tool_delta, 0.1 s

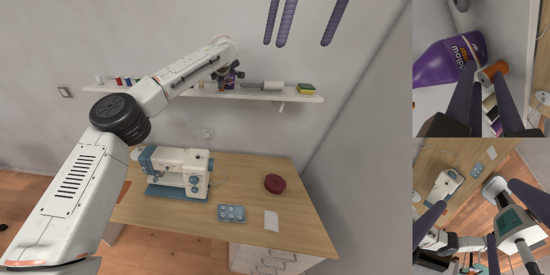R 169 3 339, 0 100 0, 99 0 -14, 116. L 83 188 754, 12 62 78, -9 79 -61, 35. Camera 795, 0 59 81, 100 0 0

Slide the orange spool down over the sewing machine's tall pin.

R500500500500500500500 L499492489500500500496
